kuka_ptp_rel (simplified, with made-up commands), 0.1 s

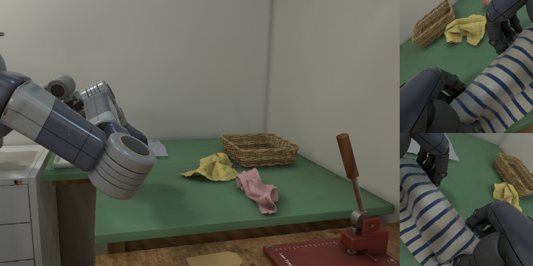R joints 33 59 -84 109 33 -76 53, 467 -18 71, 1 9 -100, 94 33 4, 26, tips 15 28 124, 21 72 126, 4 66 124, -12 63 122, -28 65 109. L joints 51 42 -73 113 36 -80 23, 471 116 71, 0 -9 -100, -94 35 -4, 35, tips 17 -24 124, 20 -76 125, 4 -71 125, -13 -68 122, -28 -70 109. Torso joints 525. Base. Camera 2 -941 385, 60 77 -21, 79 -62 2

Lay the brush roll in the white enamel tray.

R: PTP_REL {A1 -1.15, A2 0.07, A3 0.38, A4 -0.40, A5 -0.35, A6 -0.56, A7 0.76}
R: GRIP(11.4)
L: PTP_REL {A1 0.61, A2 0.32, A3 0.34, A4 -0.25, A5 1.08, A6 0.12, A7 -1.11}
L: GRIP(20.1)
